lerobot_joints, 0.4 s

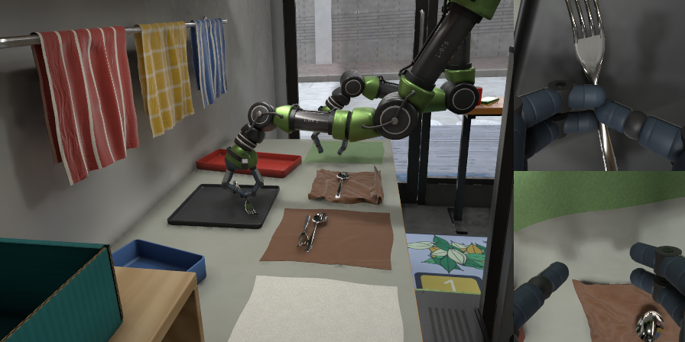R joints -11 -11 118 -10 -68 -164, 450 -154 63, 0 0 -100, -100 8 0, 50, tips 0 -34 145, 12 33 147, -12 33 146. L joints -7 22 72 -23 -60 -152, 661 213 29, -3 9 -100, 95 31 0, 0, tips 0 6 128, 12 -4 129, -12 -8 131. Torso joints 633. Base. Camera 323 1333 515, 24 -91 -33, -97 -23 -6
{"right_j1.pos": -11.0, "right_j2.pos": -11.3, "right_j3.pos": 118.1, "right_j4.pos": -10.0, "right_j5.pos": -67.9, "right_j6.pos": -163.6, "right_grip.pos": 40, "right_thumb_x.pos": 0.0, "right_thumb_y.pos": -34.1, "right_thumb_z.pos": 145.3, "right_index_x.pos": 11.5, "right_index_y.pos": 32.8, "right_index_z.pos": 146.7, "right_middle_x.pos": -11.5, "right_middle_y.pos": 32.8, "right_middle_z.pos": 146.4, "left_j1.pos": -6.9, "left_j2.pos": 22.3, "left_j3.pos": 72.5, "left_j4.pos": -23.3, "left_j5.pos": -60.5, "left_j6.pos": -152.1, "left_grip.pos": 0, "left_thumb_x.pos": 0.0, "left_thumb_y.pos": 6.2, "left_thumb_z.pos": 128.2, "left_index_x.pos": 11.5, "left_index_y.pos": -4.5, "left_index_z.pos": 129.0, "left_middle_x.pos": -11.5, "left_middle_y.pos": -8.1, "left_middle_z.pos": 130.8, "t1.pos": 632.9, "forward.pos": 0.0, "left.pos": 0.0, "turn_left.pos": 0.0}

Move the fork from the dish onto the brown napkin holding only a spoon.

{"right_j1.pos": -11.0, "right_j2.pos": -11.3, "right_j3.pos": 118.1, "right_j4.pos": -10.0, "right_j5.pos": -67.9, "right_j6.pos": -163.6, "right_grip.pos": 40, "right_thumb_x.pos": 0.0, "right_thumb_y.pos": -34.5, "right_thumb_z.pos": 145.3, "right_index_x.pos": 11.5, "right_index_y.pos": 33.1, "right_index_z.pos": 146.8, "right_middle_x.pos": -11.5, "right_middle_y.pos": 33.2, "right_middle_z.pos": 146.5, "left_j1.pos": -7.0, "left_j2.pos": 22.6, "left_j3.pos": 69.8, "left_j4.pos": -23.9, "left_j5.pos": -58.3, "left_j6.pos": -151.0, "left_grip.pos": 0, "left_thumb_x.pos": 0.0, "left_thumb_y.pos": 2.7, "left_thumb_z.pos": 126.1, "left_index_x.pos": 11.5, "left_index_y.pos": -4.4, "left_index_z.pos": 128.8, "left_middle_x.pos": -11.5, "left_middle_y.pos": -3.2, "left_middle_z.pos": 128.3, "t1.pos": 632.9, "forward.pos": 0.2, "left.pos": 0.1, "turn_left.pos": 0.0}
